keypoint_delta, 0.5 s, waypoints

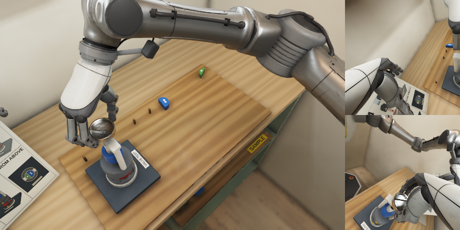R -154 416 275, 1 100 0, -55 1 -83, 49, tips 13 17 134, 26 83 135, 7 83 135, -11 43 69. L -363 400 246, 0 100 0, 19 0 -98, 104, tips 9 10 133, 25 -112 135, 6 -113 135, -11 -113 131. Base. Camera 1491, -2 80 59, 100 2 0

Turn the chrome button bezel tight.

R501500499512500459484499543t500503500i500498500m500498500r500500499 L500500500 B500500500
